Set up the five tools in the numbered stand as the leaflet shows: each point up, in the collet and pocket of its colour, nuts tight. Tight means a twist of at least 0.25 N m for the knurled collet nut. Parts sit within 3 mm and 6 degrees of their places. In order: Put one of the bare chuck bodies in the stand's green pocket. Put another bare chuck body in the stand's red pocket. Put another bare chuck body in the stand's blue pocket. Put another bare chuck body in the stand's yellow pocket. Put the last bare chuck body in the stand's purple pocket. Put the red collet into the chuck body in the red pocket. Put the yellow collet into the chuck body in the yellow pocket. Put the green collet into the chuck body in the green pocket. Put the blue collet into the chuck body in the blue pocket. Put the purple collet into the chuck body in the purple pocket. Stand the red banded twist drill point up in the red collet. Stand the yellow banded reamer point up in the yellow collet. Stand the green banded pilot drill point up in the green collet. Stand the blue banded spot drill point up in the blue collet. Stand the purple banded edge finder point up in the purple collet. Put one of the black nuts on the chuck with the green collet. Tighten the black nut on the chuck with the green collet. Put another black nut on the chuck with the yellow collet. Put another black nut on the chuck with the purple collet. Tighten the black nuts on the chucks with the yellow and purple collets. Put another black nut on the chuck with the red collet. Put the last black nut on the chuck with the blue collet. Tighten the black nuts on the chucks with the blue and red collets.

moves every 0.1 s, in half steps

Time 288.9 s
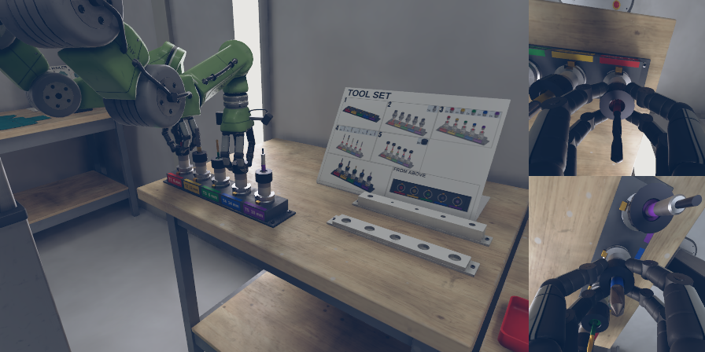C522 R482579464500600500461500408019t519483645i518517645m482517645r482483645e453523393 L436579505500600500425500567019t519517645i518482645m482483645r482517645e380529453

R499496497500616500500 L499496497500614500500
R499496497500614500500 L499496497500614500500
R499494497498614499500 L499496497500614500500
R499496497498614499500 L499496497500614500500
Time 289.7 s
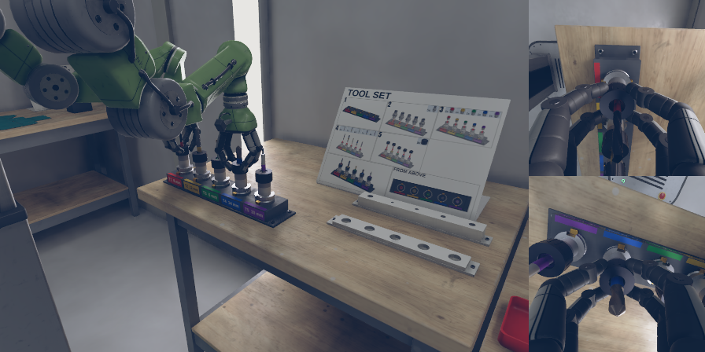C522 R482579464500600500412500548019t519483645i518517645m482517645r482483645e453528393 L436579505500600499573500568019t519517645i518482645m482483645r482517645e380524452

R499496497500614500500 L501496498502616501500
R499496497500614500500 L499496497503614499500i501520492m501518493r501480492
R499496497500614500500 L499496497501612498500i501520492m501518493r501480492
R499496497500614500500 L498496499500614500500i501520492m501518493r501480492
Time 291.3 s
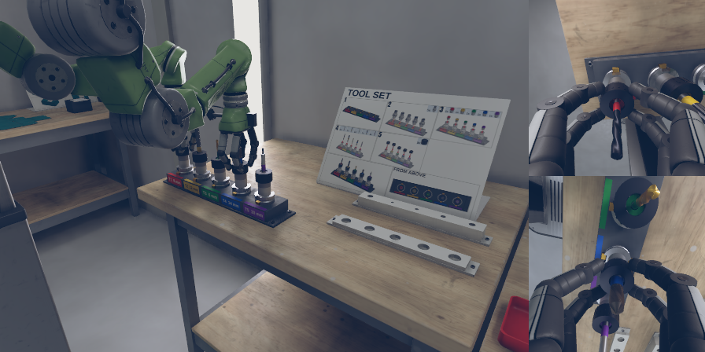C522 R482579464500600500538500592028t519478645i518522645m482521645r482479646e453532394 L436579505500600500575500434028t519522645i518478646m482478646r482522646e380520452

R498500499500394500500i500501500r500498500 L499500497500394500500t500501500i500499500m500499500r500502500
R499500497500392500500 L498500499500392500500t500502500i500498500m500498500
R499498497500392500500 L499500497500392500500t500502501r500502501
R501498498500392500500t500499501i500501501m500502501r500499501 L501498498500392500500t499502501i500498501m500498501
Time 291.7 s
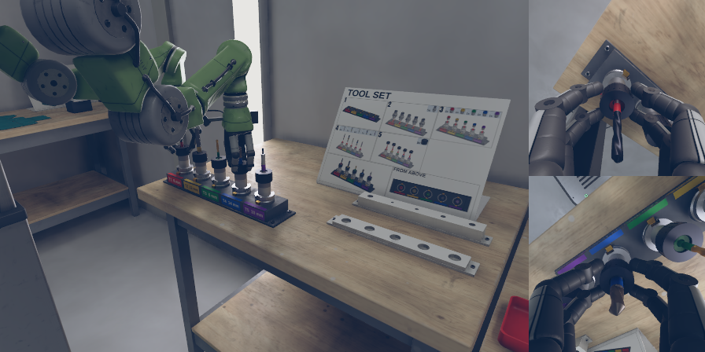C522 R482579464500600500462500592029t519478645i518522645m482522645r482477645e453530394 L436579505500600500600500506032t519524646i518476646m482476646r482524646e380523452

R499498497501392498500t499498501i500502501r500499501 L499498497500392500500
R499500497501392498500i500502501m500502501r500498501 L499498497500394500500
R498498499500394500500t500498500m500502500 L499498497500394500500t500501500
R498500499500394500500i500502500 L501500498500392500500
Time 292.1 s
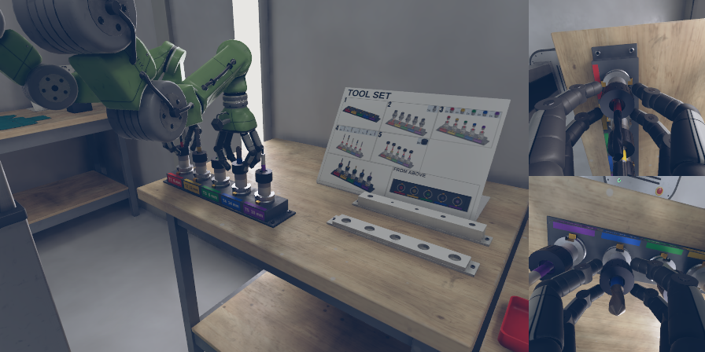C522 R482579464500600500408500538033t518476646i518524646m482524646r482476646e453529393 L436579505500600500567500575035t518525646i518474647m482475647r482525647e380525452

R500498500500392500500t500499500m500501500r500499500 L500500500500392500500
R501498498500392500500i500501500 L498500499499394502500
R499498497500392500500 L498498499500394500500
R499498497500394500500 L499498497500394500500
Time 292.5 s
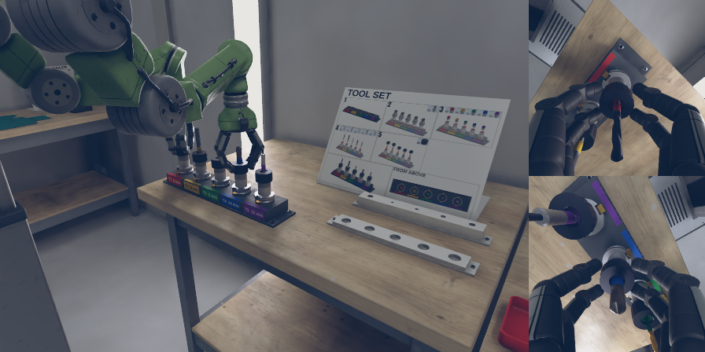C522 R482579464500600500408500461035t518475646i518525646m482525646r482475647e453527393 L436579505500600500494500600035t518526646i518474647m482475647r482525647e380528453

R499500497500394500500 L499498497500392500500
R499500497503394499500 L499498497500392500500
R499498497503392499500 L501498498500392500500
R499498497500392500500 L500500500500394500500
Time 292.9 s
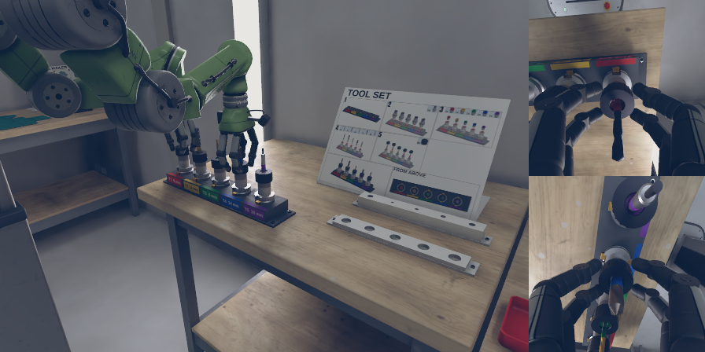C522 R482579464500600500462500407035t518475646i518525646m482525646r482475647e453525393 L436579505500600500425500566035t518526646i518474647m482475647r482525647e380530453

R498498499500392500500 L498500499500394500500
R498500499500394500500 L499500497498392499500
R500500500500394500500 L499498497500392500500
R501498498500392500500 L498498499500394500500
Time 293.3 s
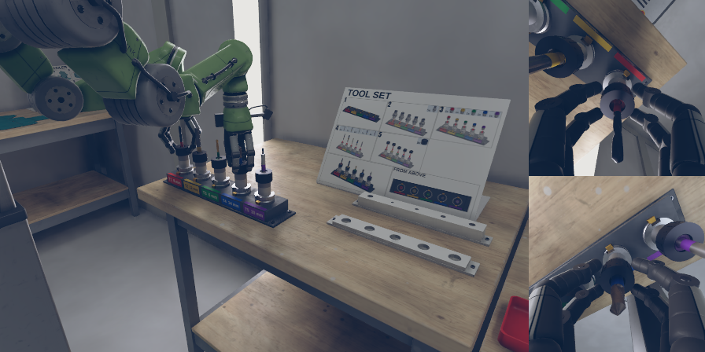C522 R482579464500600499539500408035t518475646i518525646m482525646r482475647e453522393 L436579505500600500400500494035t518526646i518474647m482475647r482525647e381532453

R499498497502392501500 L498498499500394500500
R499498497502394501500 L499498497500392500500
R499500497501394498500 L501498498500392500500
R501498498501392498500t500502500i500498500m500498500r500503500 L501500498500392500500t500498500i500503500m500503500r500497500
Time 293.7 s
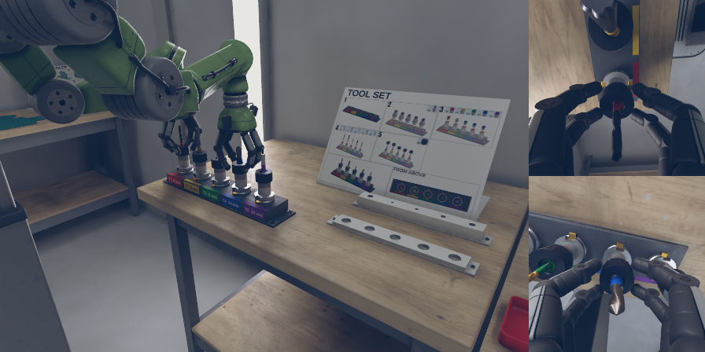C522 R482579464500600500593500462035t518475646i518525646m482525646r482475647e453520393 L436579505500600500434500425035t518526646i518474647m482475647r482525647e381533454

R498498499500392500500t500507500i500492500m500492500r500508500 L498500499500394500500t500492500i500509500m500509500r500491500
R498498499500400500500t500511500i500489500m500489500r500512500 L499498497500400500500t500488500i500512500m500512500r500488500
R499500497500436500500t500503500i500498500m500498500r500501500 L499498497500436500500t500499500i500503499m500503499r500497499
Rt500503498i500494497m500493497r500507497 L499498497500476500500t500496498i500509496m500510496r500491496
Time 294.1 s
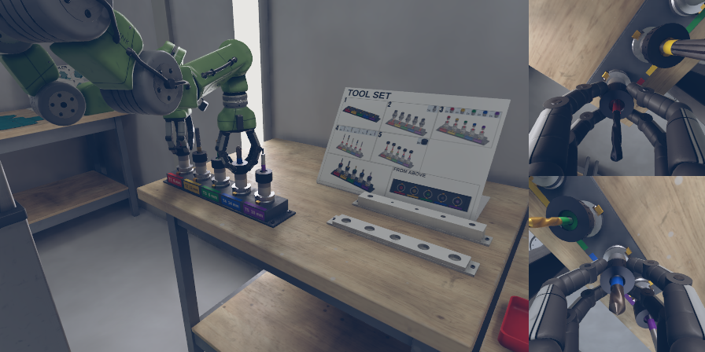C522 R482579464500600500596500527022t518482647i518520647m482519647r482481647e452518393 L436579505500600500494500400022t518519647i518481648m482480648r482519647e381534454

Rt500508496i500484493m500484493r500516493 Lt500490495i500518492m500519491r500482492
Lt500485493i500523489m500524489r500477489
R499498497500506500500t500511496i500482493m500482493r500518492 L501498498502508501500t500486494i500522490
R498496499500544500500t500512496i500482493m500482493r500519492 L501496498503544499500m500521491
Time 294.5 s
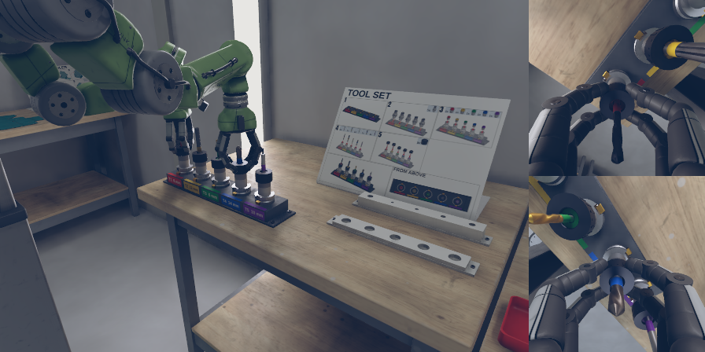C522 R482579464500600500596500527019t519483645i518518645m482517645r482483646e453518393 L436579505500600500494500400018t519517645i518483645m482483645r482517646e381534454

R498496499500584500500 L499496497501584498500i500521491
R499498497500604500500t499512495i500481492m500481492r500520492 L499496497500604500500
R499498497500608500500i500479491m500479491r500521491 L501496498500606500500
R499496497500608500500 L501496498500608500500
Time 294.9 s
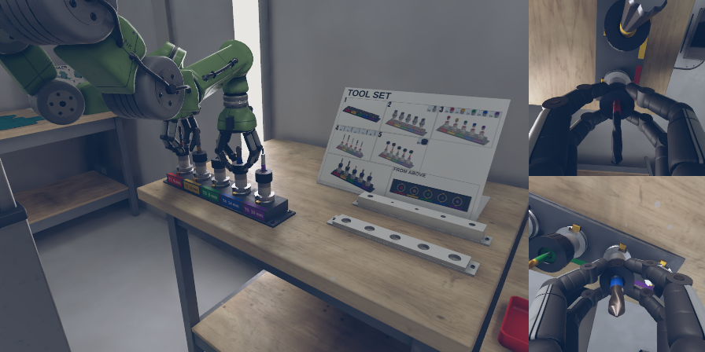C522 R482579464500600500592500460018t519483645i518517645m482517645r482483645e453520393 L436579505500600500433500426018t519517645i518483646m482483645r482517646e381533453

R499496497500608500500i500480492 L499496497500608500500
R499498497501608498500 L499496497500608500500
R499498497501608498500 L499496497500608500500
R499496497500608500500 L499496497501606498500
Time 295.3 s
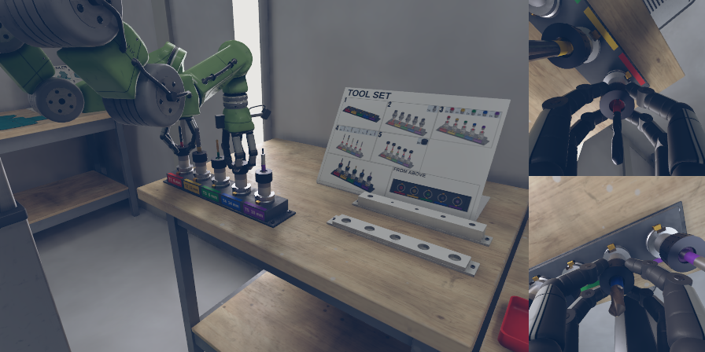C522 R482579464500600500537500407018t519483645i518517645m482517645r482483645e452523393 L436579505500600500400500496018t519517645i518483646m482483645r482517646e381532453

R499498497500608500500 L499496497501608498500
R499498497500608500500 L499496497500608500500
R499496497500608500500 L499496497500606500500
R499498497500608500500 L499496497500606500500
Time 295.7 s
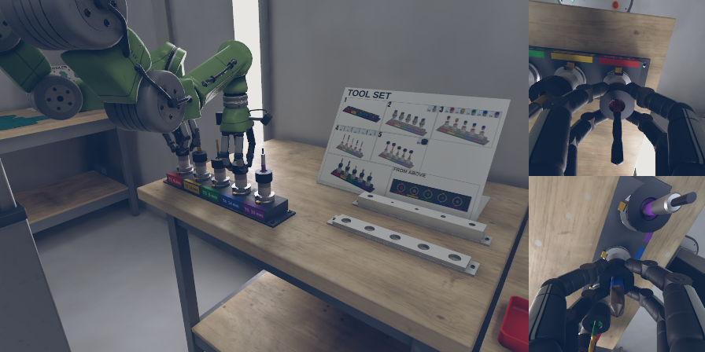C522 R482579464500600500459500409018t519483645i518517645m482517645r482483646e453525393 L436579505500600500426500567018t519517645i518483646m482483645r482517646e380530453

R499498497500608500500 L499496497500608500500
R499498497500608500500 L499496497500608500500
R499498497500608500500 L499496497501606498500
R499498497500608500500 L499496497501606498500
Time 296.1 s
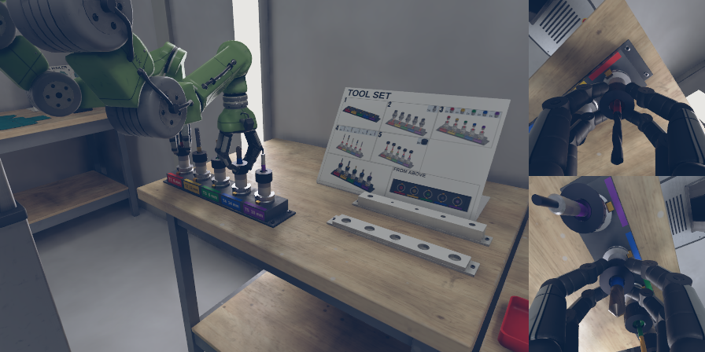C522 R482580464500600500407500464018t519483645i518517645m482517645r482483645e453528393 L436579505500600500495500600018t519517645i518483646m482483645r482517646e380529453

R499498497500608500500 L498496499500608500500
R499498497499608502500 L501496498502608501500
R499498497500608500500 L501496498501608498500
R499498497500608500500 L499496497501608498500
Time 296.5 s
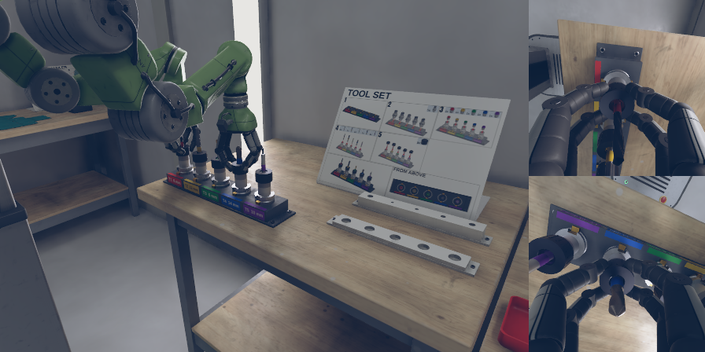C522 R482580464500600500409500542018t519483645i518517645m482517645r482483645e453530394 L436579505500600500567500574018t519517645i518483646m482483646r482517646e380526453

R499498497500608500500 L498496499500606500500
R499498497502608501500 L501496498502606501500
R499498497502608501500 L501496498500608500500
R499498497500608500500 L499496497500608500500
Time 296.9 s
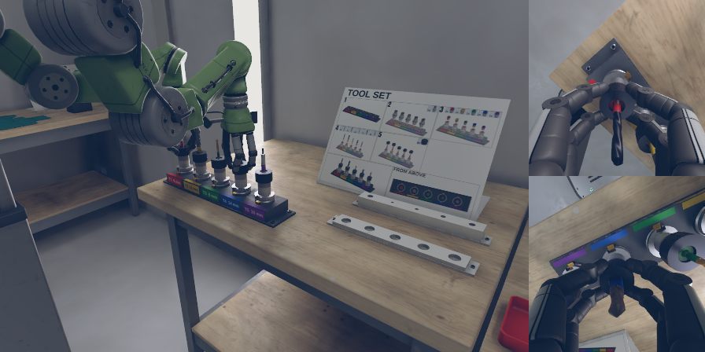C522 R482580464500600500465500594018t519483645i518517645m482517645r482483645e453531394 L436579505500600500600501505018t519517645i518483646m482483646r482517646e380524452

R499498497500608500500 L498496499501606498500
R499498497500608500500 L499496497501608498500
R499498497500608500500 L501496498500608500500
R499498497500608500500 L501496498500608500500
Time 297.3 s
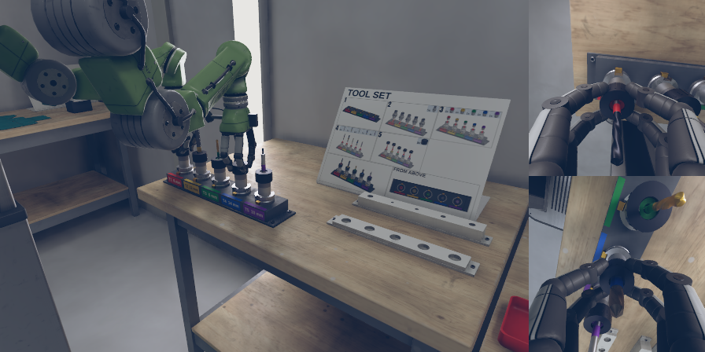C522 R482580464500600499542500591018t519483645i518517645m482517645r482483645e453533394 L436580505500600500574500433018t519517645i518483646m482483646r482517646e380522452

R499496497502602501500t500510496i500485494m500485494r500516494 L501496498500600500500t499491497i501516494m501516494r501483494
R499496497502564501500t500503498i500495498m500495498r500506498 L499496497500562500500t500497499i500506498m500506498r500494498
R498496499500524500500t500499500i500501500m500501500r500499500 L499494497500524500500t500501500i500499500m500499500r500501500
Rt500499500i500501500m500501500r500499500 L499496497t500501500i500499500m500499500
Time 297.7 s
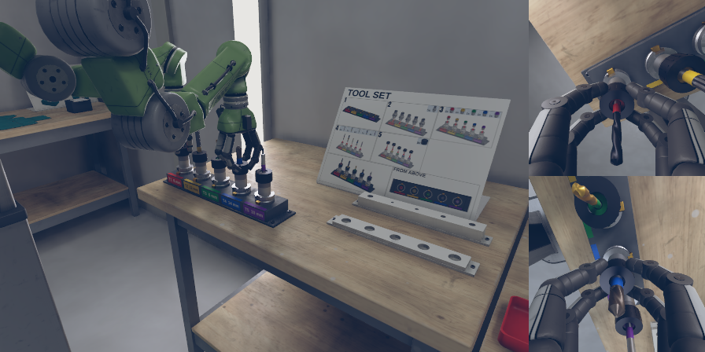C522 R482580464500600500580500560021t519482645i518519646m482518646r482482646e453534394 L436579505500600500535500406021t519518645i518481646m482482646r482519646e380520452

R498498499500492500500t500498500i500501500m500501500r500498500 L501498498501492498500t500502500i500499500m500499500r500501500
R499498497500456500500t500498500i500502500m500502500r500498500 L501498498501456498500t500502500i500499500m500498500r500502500
R499498497500416500500t500496500i500503500m500503500r500497500 L498498499500416500500t500504500i500497500m500497500r500504500
R499500497500396500500i500503500m500503500 L499500497499396502500t500502500m500498499
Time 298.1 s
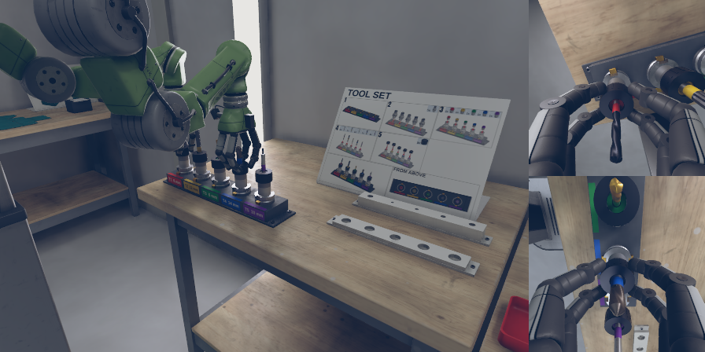C522 R482579464500600500558500582027t519479645i518522646m482521646r482479646e453533394 L436579505500600500561500421026t519521646i518479646m482479646r482521646e380521452

R498500499500394500500 L499500497500392500500i500497499
R499500497500394500500m500502500r500498500 L499500497500394500500i500499500
R499498497502392501500t500499500i500501500r500497500 L498500499500394500500t500501500i500498500m500498500r500501500
R499500497500392500500t499498501i500502501m500502501 L498498499500392500500t500502501m500498501r500501500
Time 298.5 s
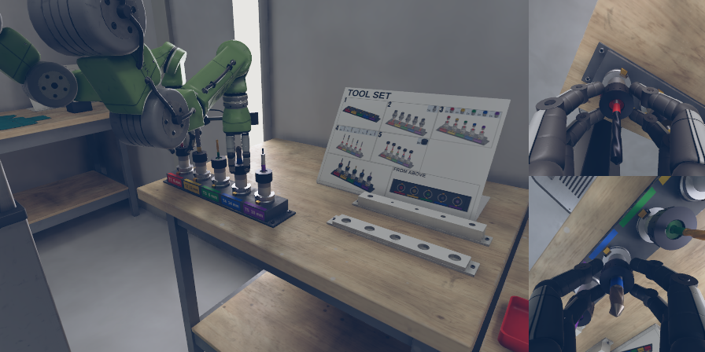C522 R482579464500600500483500599031t519477645i518523646m482523646r482477646e453532394 L436579505500600500599500487029t519522646i518477646m482477646r482523646e380524452

R500498500500394500500 L499498497500392500500i500498501m500498501r500502501
R500498500500394500500 L499500497500394500500t499502501m500498501
R499500497500392500500 L501500498500394500500r500501500
R499500497500392500500 L499498497500392500500
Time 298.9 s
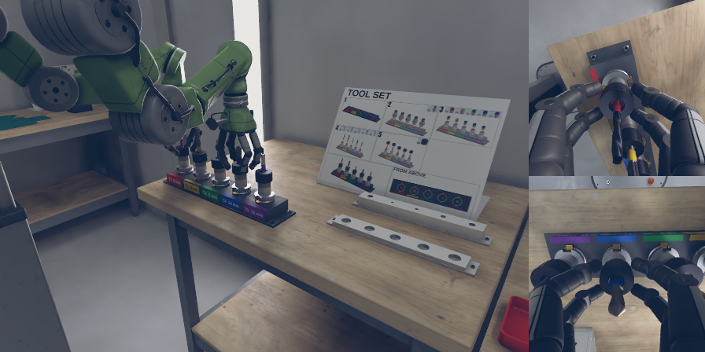C522 R482580464500600500418500558034t518475646i518525647m482525647r482475646e453530394 L436579505500600500579500562034t518525647i518475647m482475647r482525647e380526452

R499498497500394500500 L498498499500392500500t500501500
R499498497503392499500 L499500497499392502500
R498498499503392499500 L501498498500394500500
R498500499500394500500 L499498497500394500500
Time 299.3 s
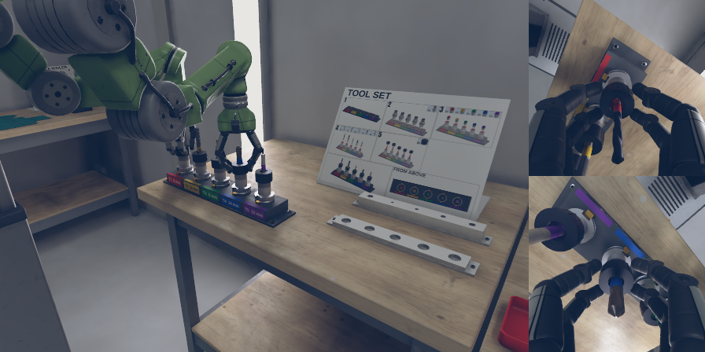C522 R482580464500600500402500483034t518475646i518525647m482525647r482475646e453529393 L436579505500600500512500599035t518525647i518475647m482475647r482525646e380528453

R501498498500394500500e500484500 L498498499500394500500
R501498498500392500500 L500500500500392500500
R498498499500392500500 L501500498500392500500
R499500497501392498500 L499500497500392500500
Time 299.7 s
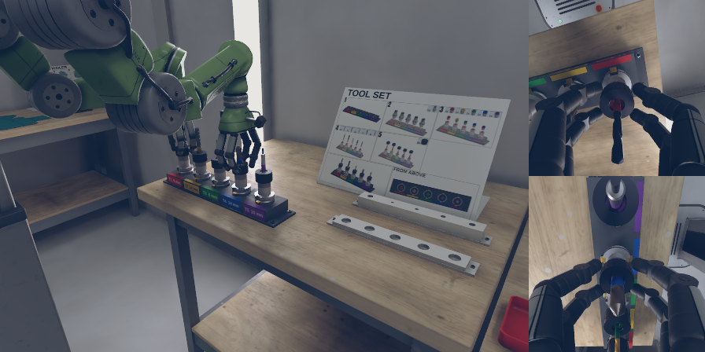C522 R482579464500600500443499418034t518475646i518525647m482525647r482475646e453526393 L436579505500600500438500579035t518525647i518475647m482475647r482525646e380530453

R499500497501394498500 L498498499500394500500
R499498497500394500500 L498498499500394500500
R499498497500392500500 L499498497500392500500
R500498500502392501500 L499498497500392500500
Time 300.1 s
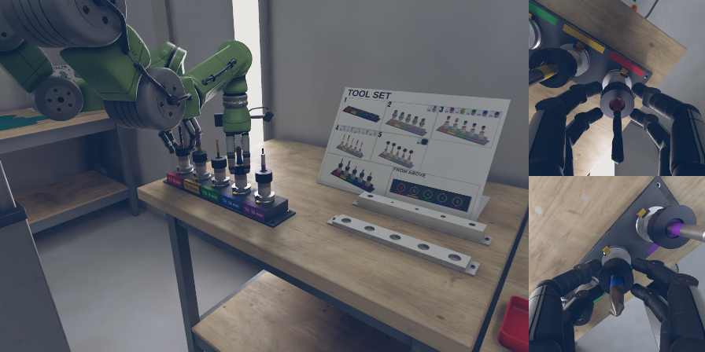C522 R482579464500600500517500401034t518475646i518525647m482525647r482475646e453524393 L436579505500600500401500512035t518525647i518475647m482475647r482525646e381531453

R500500500500392500500 L499500497500392500500
R499500497500394500500 L500500500500394500500
R499498497500394500500 L498498499500394500500
R499498497500394500500 L499498497501392498500
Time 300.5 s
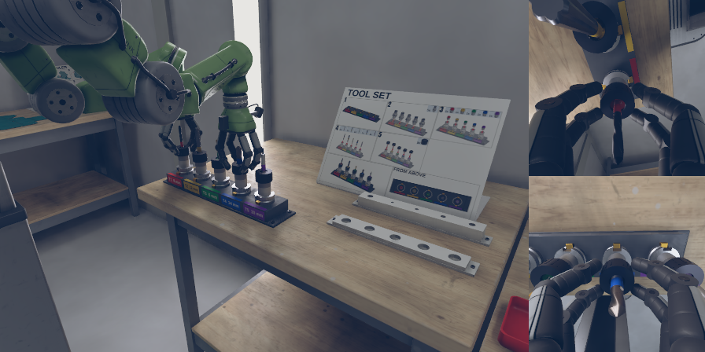C522 R482580464500600500582500442034t518475646i518525647m482525647r482475646e453522393 L436579505500600500421499438035t518525647i518475647m482475647r482525646e381533454

R498498499502392501500t500502500i500497500m500497500r500502500 L499500497501392498500t500497500i500504500m500503500r500498500
R498498499502392501500t500508500i500491500m500491500r500507500 L500498500500394500500t500492500i500509500m500509500r500492500
R499500497500400500500t500512500i500488500m500488500r500511500 L498498499500400500500t500488500i500512500m500512500r500489500
R501498498500436500500t500501500i500497499m500497499r500501500 L499498497500436500500t500497499i500505498m500504498r500496499
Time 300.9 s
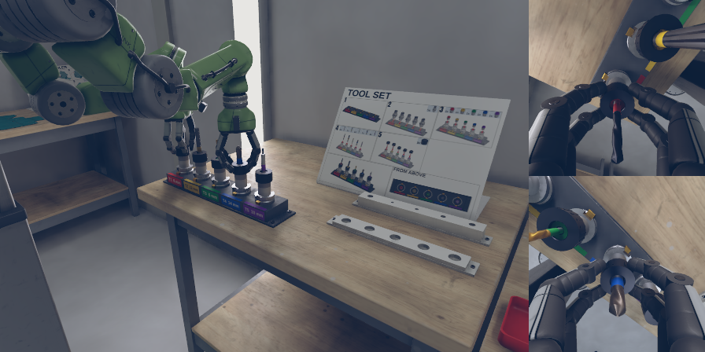C522 R482579464500600500599500515022t518482647i518520647m482519647r482481646e453519393 L436579505500600500486500401022t518519647i518481647m482481647r482520647e381534453

R499498497500476500500t500503498i500491496m500492496r500506497 L499500497500476500500t500494496i500510495m500510495r500491496
Rt500510495i500483492m500484492r500515493 Lt500488494i500519491m500519491r500482492
R498498499t500515493i500478490m500479490r500521491 Lt500485493i500523489m500523490r500479490
R498498499500508500500m500480491r500519492 L499496497500508500500t500489496i500517493m500516494r500484494
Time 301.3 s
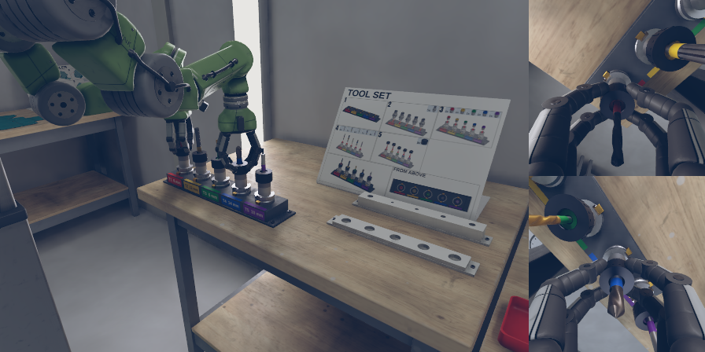C522 R482580464500600500597500526019t519482645i518517646m482517645r482483645e453519393 L436580505500600500497500400018t519518645i518483645m482483645r482518645e381534453

R499496497500544500500 L499496497500544500500t500492497i500514495m500513496r500487495
R499496497500582500500t500511496i500482493m500483493r500515494 L499496497500582500500
R498496499501602498500t500512495i500480491m500481492r500518493 L499496497501604498500t499491497i500515494m500514495r500485495
R498496499501608498500 L499496497501608498500t499489496i500518492m500517493r500483493
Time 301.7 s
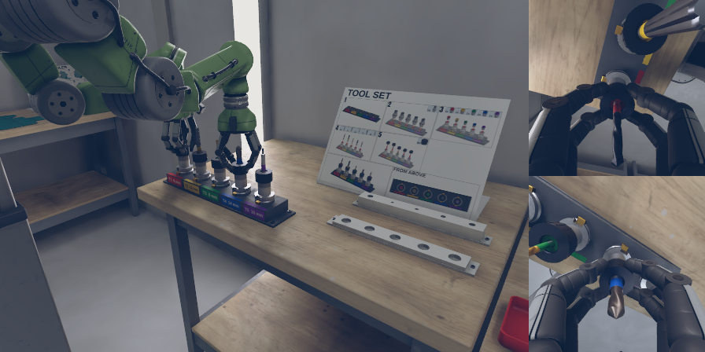C522 R482580464500600499597500477019t519483645i518517645m482517645r482483645e453521393 L436579505500600500449500414019t519518645i518483646m482483646r482518645e381533453

R498496499500608500500 L499496497500608500500t499487495i500520491m500519492r500480492
R498496499500608500500 L501498498500608500500i500522490m500520491r500479491
R498496499500608500500 L499496497500608500500
R498496499500608500500 L499496497500608500500i500521491
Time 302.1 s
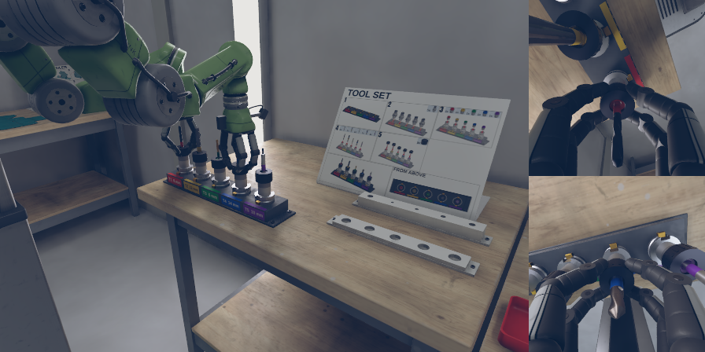C522 R482580464500600500552500414019t519483645i518517645m482517645r482483645e453523393 L436580505500600500403500475018t519517645i518483645m482483645r482518645e381532453

R499496497500608500500 L499496497500608500500
R499496497501608498500 L498496499500608500500
R498496499501608498500 L498496499500608500500
R500496500500608500500 L498496499501608498500
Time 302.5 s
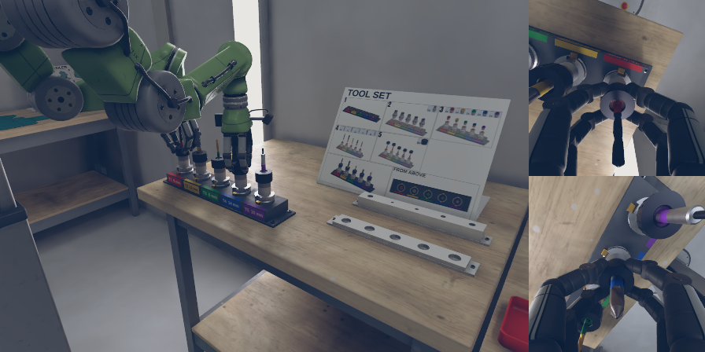C522 R482580464500600500476500403019t519483645i518517645m482517645r482483645e453525393 L436580505500600500414500551018t519517645i518483646m482484645r482518645e381531453

R501496498500608500500 L499498497501608498500
R499496497500608500500 L498496499500606500500
R499498497500608500500 L498496499500608500500
R499496497500608500500 L500496500500608500500
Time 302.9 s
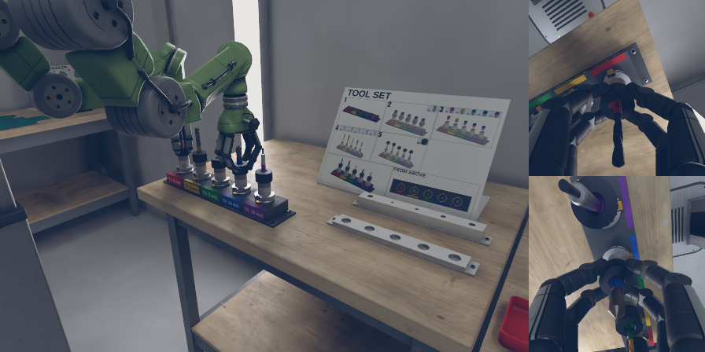C522 R482580464500600500414500449018t519483645i518517645m482517645r482483645e453528393 L436580505500600499476501597018t519517645i518483646m482484645r482518645e380529453

R499496497500606500500 L499496497502608501500
R499498497499608502500 L499498497501608498500
R499496497499608502500 L499498497501608498500
R499496497500608500500 L499496497500608500500
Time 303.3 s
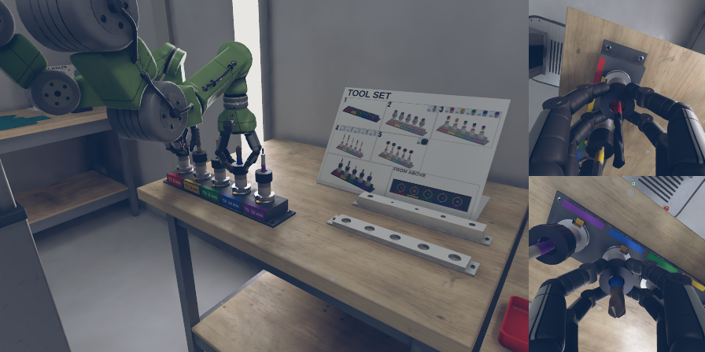C522 R482580464500600500403500525018t519483645i518517645m482517645r482483645e453529393 L436580505500600500552500585018t519517645i518483646m482484645r482518645e380528452

R499496497500608500500 L501496498500608500500
R499496497500608500500 L500496500500608500500
R499496497500608500500t499512495i501481492m501481492r501518492 L501496498501608498500
R499496497500606500500i501481492m501481492r501518492 L499498497501608498500
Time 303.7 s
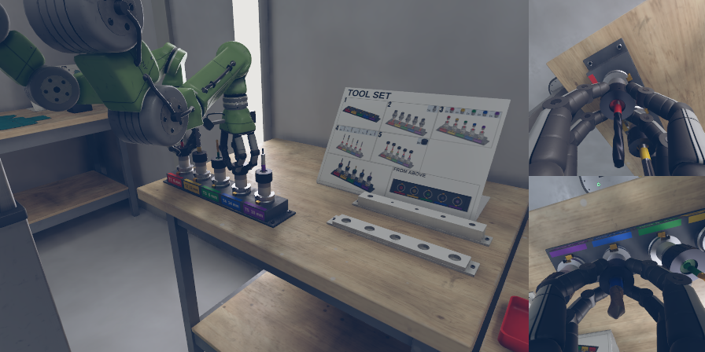C522 R482580464501600500449500586018t519483645i518517645m482517645r482483645e453531394 L436580505500600500597500523018t519517645i518483646m482483645r482518645e380525453

R499496497499608502500i501481492m501481492r501518492 L499498497500608500500
R499496497501608503500i501480491m501481492r501518492 L501496498500608500500
R499498497502608501500i501481491m501481492r501518492e500506500 L501496498501608498500e498478499
R498496499500608500500i501481491m501481492r501518492 L499496497501608498500
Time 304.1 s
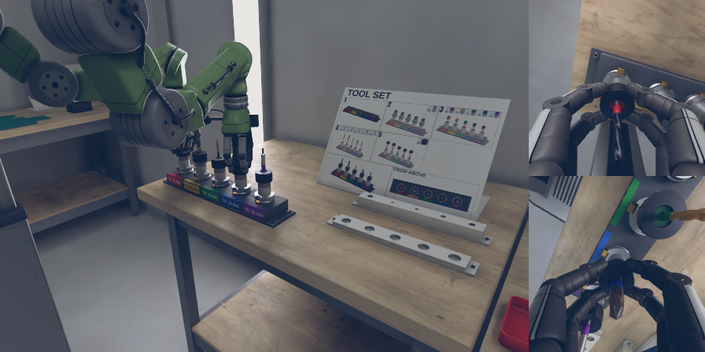C522 R482580464500600500525500597019t519483645i518517645m482517645r482483645e453532394 L436580505500600500585500447018t519517645i518483646m482484645r482518645e380522452

R499496497500608500500i501481492m501481493r501518493 L499498497500608500500
R499496497500600500500t499510496i501485494m501486494r501514494 L501496498500600500500t499490496i501516493m501515494r501484493
R498496499500564500500t500503499i500495499m500495499r500505499 L501496498501564498500t500497499i500506498m500505498r500494498
Rt500499500i500501500m500501500r500499500 L499496497t500501500i500499500m500499500r500501500
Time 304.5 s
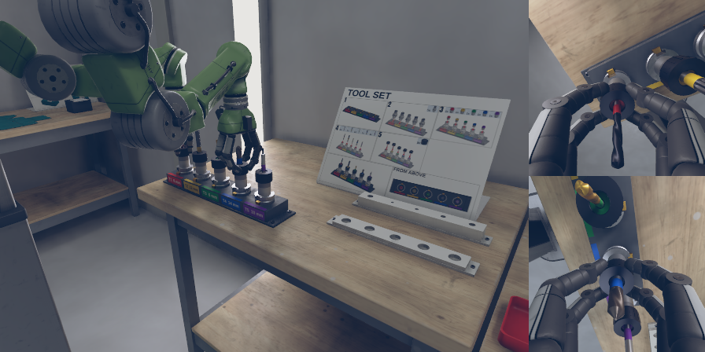C522 R482580464500600500579500561019t519482645i518517646m482517646r482483645e453533394 L436580505500600500535500406019t519517645i518483646m482483645r482518645e380520452

Rt500499500i500501500r500499500 L499496497500504500500t500501500i500499500m500499500r500501500
R499498497500492500500t500499500i500501500m500501500r500499500 L501498498500492500500t500502500i500499500m500499500r500502500
R499498497500456500500t500498500i500502500m500502500r500498500 L501498498500456500500t500502500i500499500m500499500r500502500
R498498499500418500500t500497499i500503499m500503499r500497499 L499498497500416500500t500504500i500497500m500497500r500504500
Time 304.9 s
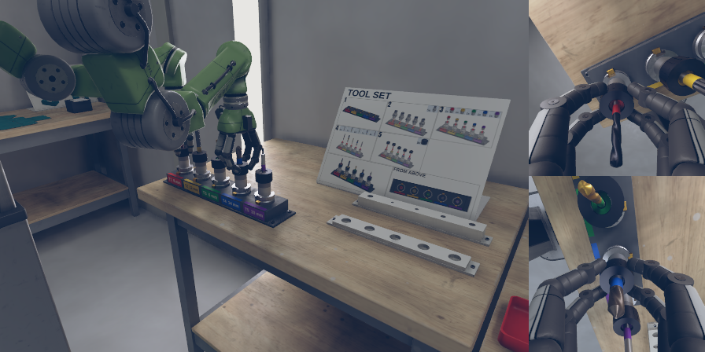C522 R482580464500600500572500569025t519480646i518520646m482520646r482480645e453533394 L436580505500600500545500411023t519520646i518481646m482480646r482521646e380520452

R498500499500398500500t500497499 L499500497500396500500t500503500i500496500
R499500497500392500500t500498500m500502499 L499500497500392500500i500497499m500498499
R501500498502392501500t500500501m500501500 L499498497500392500500
R501500498500392500500 L498498499500394500500t500501500i500498500m500498500
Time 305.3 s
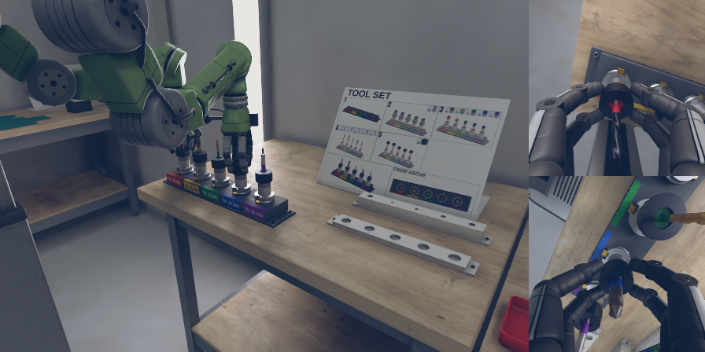C522 R482580464500600500504500600029t519477645i518522645m482522645r482478645e453532394 L436580505500600500595500467030t519523646i518477645m482477645r482524646e380523452

R499500497500392500500i500501501m500501501r500500501 L498498499500394500500t500502501i500498501m500498501r500501501
R499498497500392500500t500499500i500502501m500502501r500499501 L499500497499394502500m500498501
R499498497500394500500t500498501i500502501m500502501r500498502 L499500497499392502500i500499501r500501501
R499498497500394500500t500497501 L501498498500392500500r500501500
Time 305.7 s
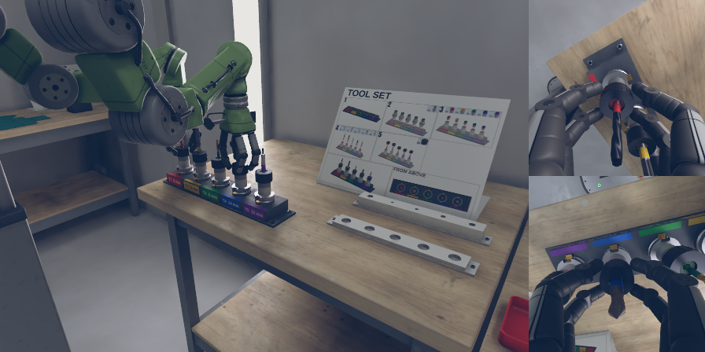C522 R482580464500600500432500573031t519477646i518524646m482524646r482477646e453531394 L436580505500600500590500543034t519525647i518475646m482475646r482525647e380525452

R498498499500392500500i500502501r500498501 L499498497500392500500
R499500497501392498500m500501500 L498498499500394500500t499501500
R501500498503392499500i500501500 L498500499500394500500
R499498497500394500500 L501500498500394500500
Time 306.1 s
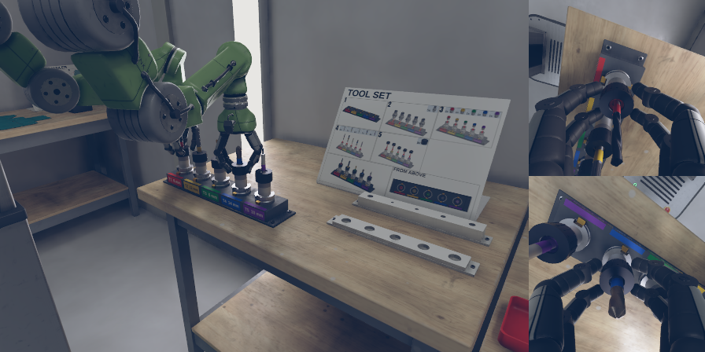C522 R482580464500600500400500503035t519475647i518525647m482525646r482475647e453529393 L436580505500600500533500594035t518525647i518475647m482475646r482525647e380527453

R498498499500394500500 L499500497500392500500
R500498500500394500500 L500498500500392500500
R501498498500392500500 L498498499500392500500
R499498497500392500500 L499498497500392500500
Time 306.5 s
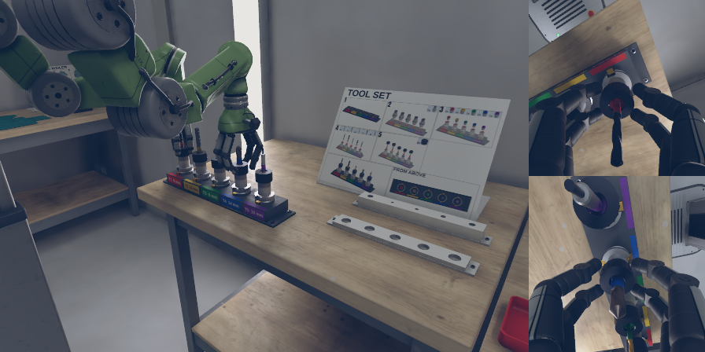C522 R482580464500600500427500432035t519475647i518525646m482525646r482475647e453528393 L436580505500600500456500590035t518526647i518475647m482475646r482526647e380529453

R499500497500392500500 L499500497500394500500
R499500497500392500500 L499500497500394500500
R498498499502392501500 L501498498500392500500
R498498499502394501500 L501498498500392500500
